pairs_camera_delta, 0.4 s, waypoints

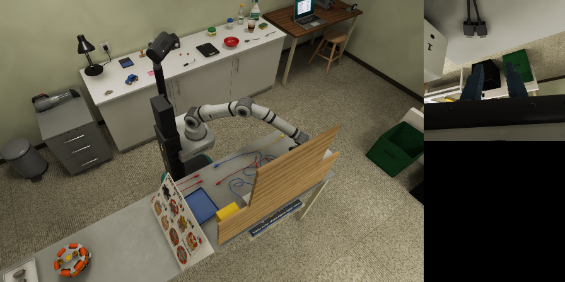R 634 78 1667, 52 42 74, -21 -78 59, 30. Base. Camera 1481, -1 -62 -78

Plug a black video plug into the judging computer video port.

position x=+25 y=+47 z=+35 rotation rx=-0.1 ry=+0.2 rz=-4.3 | base forward=+0 left=+0 turn_left=+0.0
